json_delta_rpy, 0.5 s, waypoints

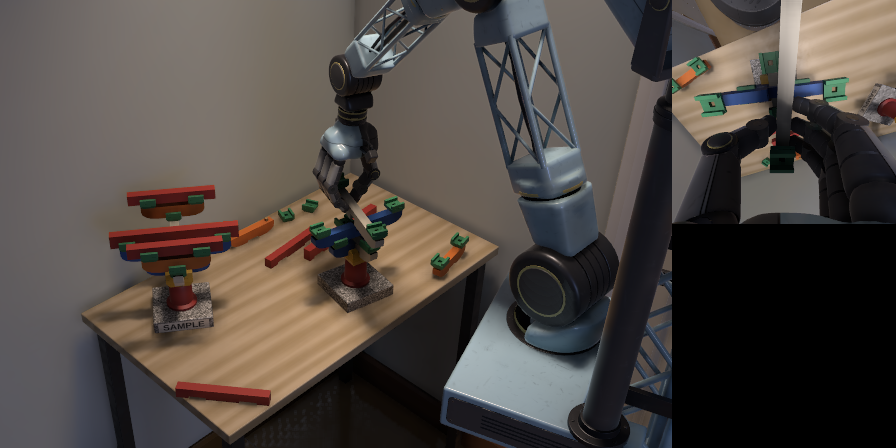R 570 -237 243, 3 4 -100, 64 77 5, 13, tips 0 -20 176, 30 17 178, 0 17 178, -30 16 178. Camera -102 1186 1226, 36 -74 -56, -89 -45 1

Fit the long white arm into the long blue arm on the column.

{"arm": {"position": {"x": 18.5, "y": -22.3, "z": -18.1}, "rotation": {"roll": -0.1, "pitch": -0.7, "yaw": 9.1}, "grip": 0.00, "thumb": {"thumb_x": 0.0, "thumb_y": 19.6, "thumb_z": -8.8}, "index": {"index_x": 0.0, "index_y": -10.9, "index_z": -3.9}, "middle": {"middle_x": 0.0, "middle_y": -12.0, "middle_z": -4.9}, "ring": {"ring_x": 0.0, "ring_y": -10.1, "ring_z": -3.8}}}
